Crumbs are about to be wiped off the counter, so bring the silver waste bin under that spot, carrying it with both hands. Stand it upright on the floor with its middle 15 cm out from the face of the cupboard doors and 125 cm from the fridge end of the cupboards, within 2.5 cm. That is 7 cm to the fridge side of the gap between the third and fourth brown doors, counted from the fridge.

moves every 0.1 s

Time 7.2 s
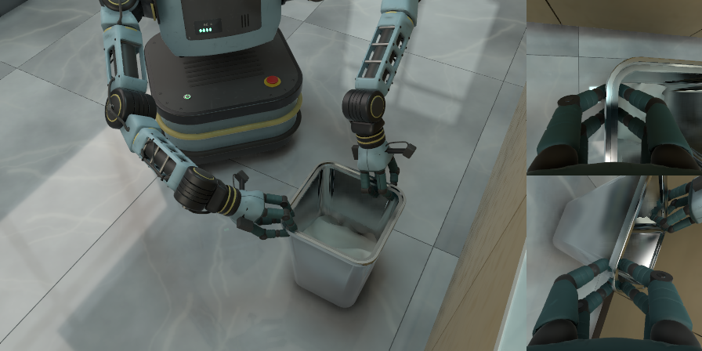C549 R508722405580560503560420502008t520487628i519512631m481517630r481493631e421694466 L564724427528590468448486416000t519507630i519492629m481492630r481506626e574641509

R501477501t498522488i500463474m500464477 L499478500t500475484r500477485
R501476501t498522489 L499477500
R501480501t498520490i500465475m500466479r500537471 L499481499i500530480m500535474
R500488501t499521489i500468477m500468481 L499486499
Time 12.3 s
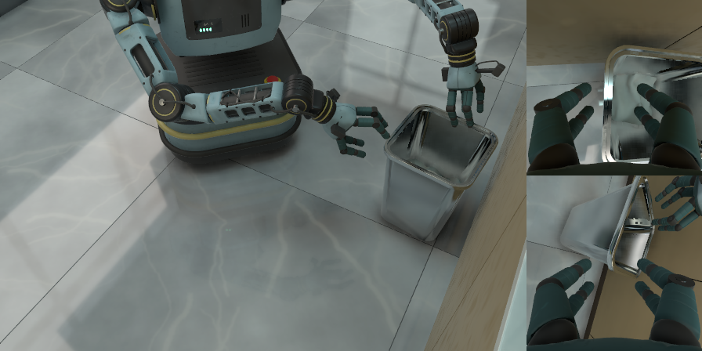C549 R559711458581559496559419497059t519462631i519538631m481539631r481462631e444699477 L622712479525590465442485420060t519538631i519462631m481462631r481538631e593673571

R463465504 L484455518
R467471504 L486461516
R478481503 L490475510
hold
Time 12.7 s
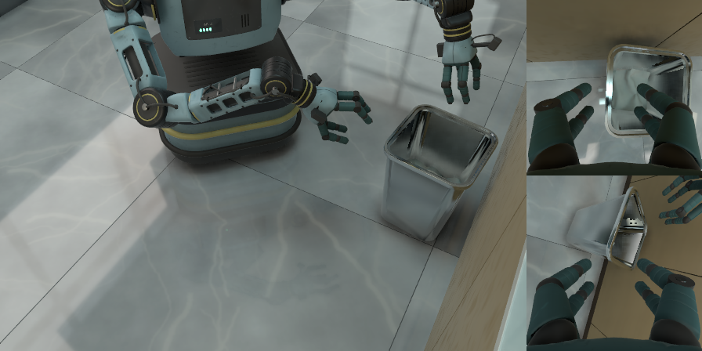C549 R549702459581559496559419497059t519462631i519538631m481539631r481462631e435700473 L618700484525590465442485420060t519538631i519462631m481462631r481538631e592677573

L498496501
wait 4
R499499501
hold
R499499500
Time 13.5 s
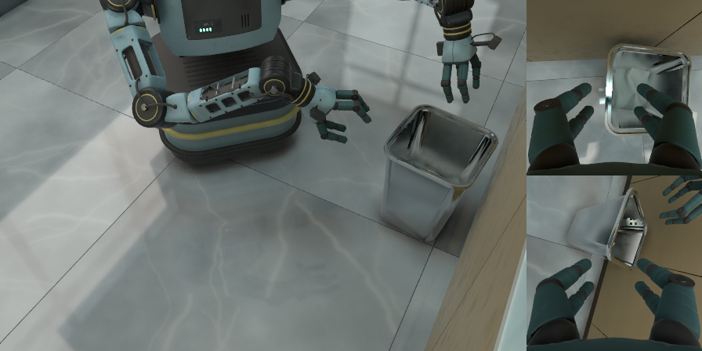C549 R548701459581559496559419497059t519462631i519538631m481539631r481462631e435700473 L618699484525590465442486420060t519538631i519462631m481462631r481538631e592677573

hold
hold
hold
hold
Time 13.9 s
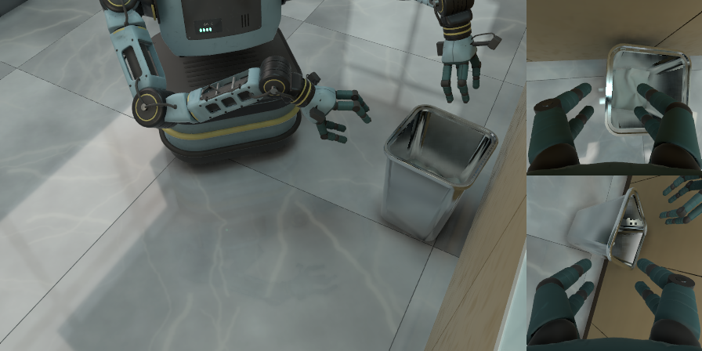C549 R548701459581559496559419497059t519462631i519538631m481539631r481462631e435699473 L618699484525590465442486420060t519538631i519462631m481462631r481538631e592677573

hold
hold
hold
hold
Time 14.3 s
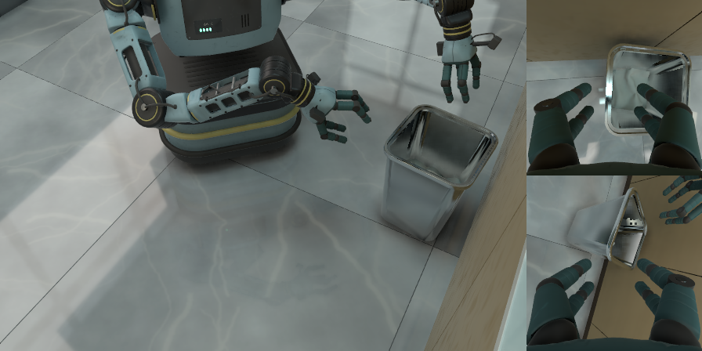C549 R548701459581559496559419497059t519462631i519538631m481539631r481462631e435699473 L618699484525590465442486420060t519538631i519462631m481462631r481538631e592677573

done
